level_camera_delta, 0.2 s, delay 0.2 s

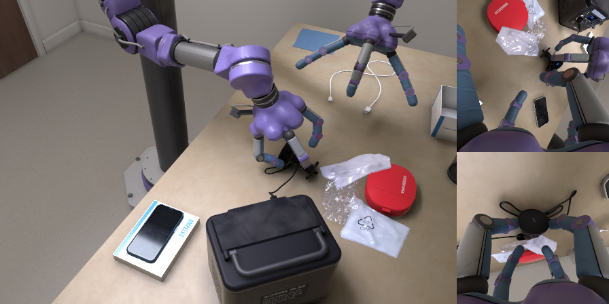R 167 679 692, 46 89 0, 84 -44 30, 72, tips 0 -50 178, 52 4 178, 0 42 176, -41 0 176. L 312 588 826, -33 78 -53, -30 -62 -73, 46, tips 0 33 179, 146 0 157, 0 -33 179, -146 0 157. Camera 736, 0 70 71, 100 0 0

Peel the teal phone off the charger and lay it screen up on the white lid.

R500500500500500500489t500506499i492494499m500497500r503500500 L500500500500500500499i500500500m500500500r500500500
